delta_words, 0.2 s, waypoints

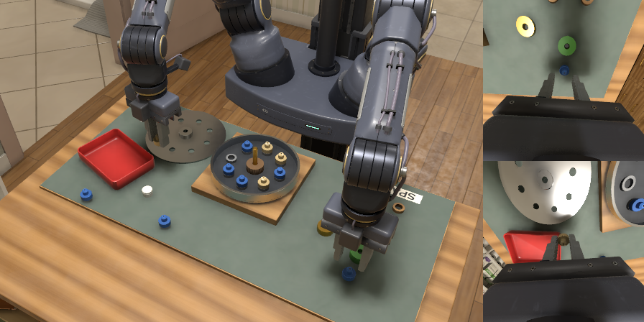R -182 730 844, 1 100 0, 79 0 -61, 22. L 185 752 548, 0 100 0, 86 0 -51, 35. Base. Camera 822, -1 69 73, 100 1 0

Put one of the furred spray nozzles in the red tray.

R left 52 down 7 away 3 cw 3 close 22 L right 0 B500500500
